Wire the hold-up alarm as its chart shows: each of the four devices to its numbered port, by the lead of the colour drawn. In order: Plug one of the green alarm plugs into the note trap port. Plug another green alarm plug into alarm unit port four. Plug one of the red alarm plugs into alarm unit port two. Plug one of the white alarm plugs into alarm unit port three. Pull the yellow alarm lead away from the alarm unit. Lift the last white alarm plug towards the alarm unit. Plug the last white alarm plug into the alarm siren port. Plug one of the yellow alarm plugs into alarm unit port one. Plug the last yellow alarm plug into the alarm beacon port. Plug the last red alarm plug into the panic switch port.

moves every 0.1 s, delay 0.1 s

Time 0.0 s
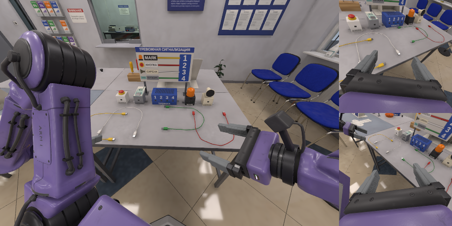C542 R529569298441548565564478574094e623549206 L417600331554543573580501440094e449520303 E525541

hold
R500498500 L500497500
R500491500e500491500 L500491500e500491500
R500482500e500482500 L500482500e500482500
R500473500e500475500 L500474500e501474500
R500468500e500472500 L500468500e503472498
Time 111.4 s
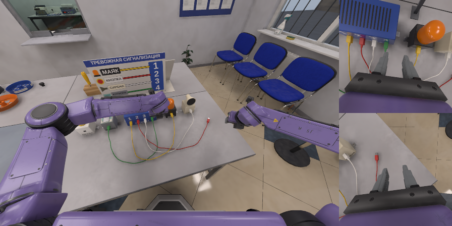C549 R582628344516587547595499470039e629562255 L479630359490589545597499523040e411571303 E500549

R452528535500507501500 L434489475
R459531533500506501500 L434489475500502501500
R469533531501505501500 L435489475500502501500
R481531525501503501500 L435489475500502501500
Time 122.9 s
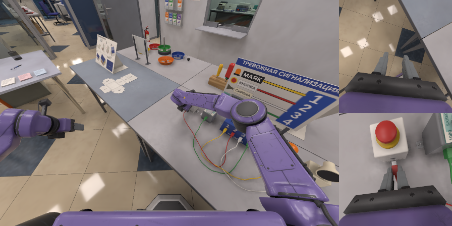C549 R531650388534587536573500432014e563572308 L390615325492586550599500515040e367582220 E500549

R505500505
R505500505
R506500506
R507500506
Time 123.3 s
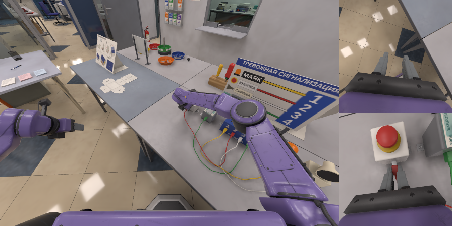C549 R533650390534587537573500432014e563573308 L390615325492586550599500515040e367582220 E500549

R508500507
R508500507
R509500508501501499500
R510501510
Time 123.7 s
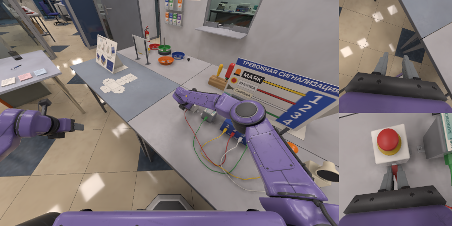C549 R534650391533587536573500432014e563574309 L390615326492586550599500515040e367582221 E500549

R511501511
hold
hold
hold
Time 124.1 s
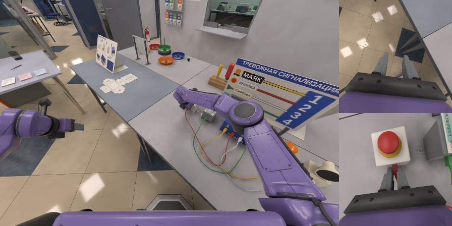C549 R535650392534587535573500431014e563575309 L390615326493586550599500515040e367582221 E500549

hold
R504501503
R500501499
R499501498
hold
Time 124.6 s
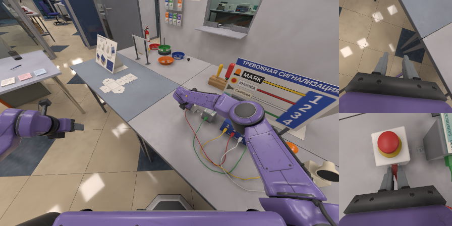C549 R534650392534587536573500431014e562574308 L390615325492586550599500515040e367582220 E500549

R500500498
hold
R499500498
L500500499
R499500498499500500517
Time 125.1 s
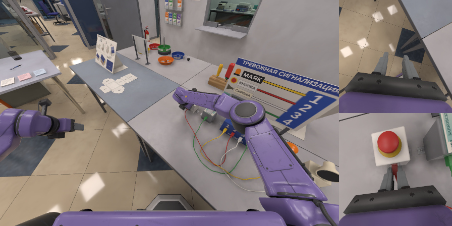C549 R534650391535586537573500432014e563574308 L390615325492586550599500515040e367582220 E500549

R500500498 L500500499
hold
hold
R499497499
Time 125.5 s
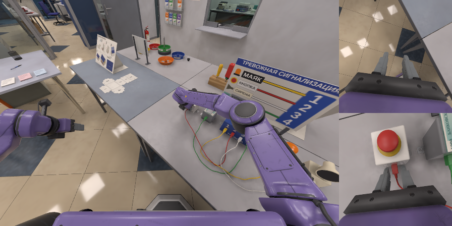C549 R534650391535586536573500432031e562574308 L390615325492586550599500515040e367582220 E500549

R497491496
R492480490
R486467481
R481458472500500500508 L500499500
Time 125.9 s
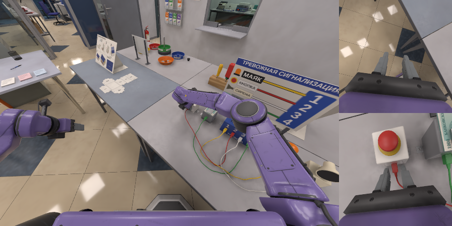C549 R533648390534587536573500432031e563571308 L390615325492586550599500515040e367582220 E500549

R479455465
R479458460
R479461456
R479465452
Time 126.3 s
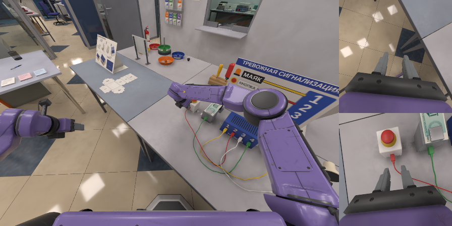C549 R525632377534586537573500432031e568556305 L390615325492586550599500515040e367582220 E500549

R479467450
R480470451
R482473455
R486478464
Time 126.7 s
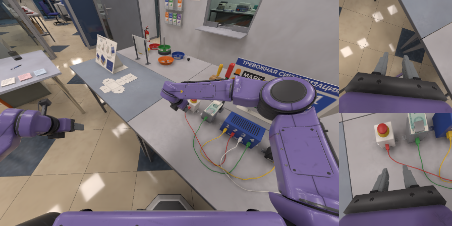C549 R519622363534586537573500432039e569548302 L390615325492586550599500515040e367582220 E500549

R489484474
R493490484
R497496492
hold
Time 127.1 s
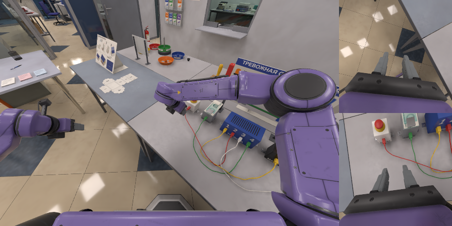C549 R515615353534586537573500432039e569543300 L390615326492586550599500515040e367582220 E500549

hold
hold
hold
hold
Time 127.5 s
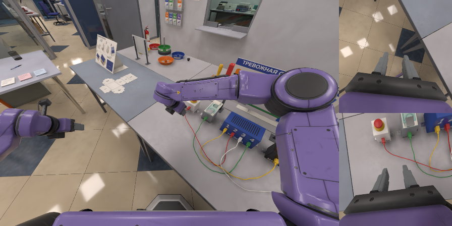C549 R515615352534587536573500432039e569543299 L390615325492586550599500515040e367582220 E500549

hold
hold
hold
hold
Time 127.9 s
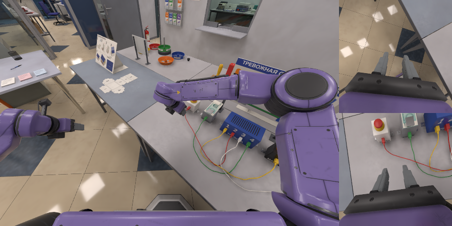C549 R515615352534587536573500432039e569543299 L390615325492586550599500515040e367582220 E500549

done
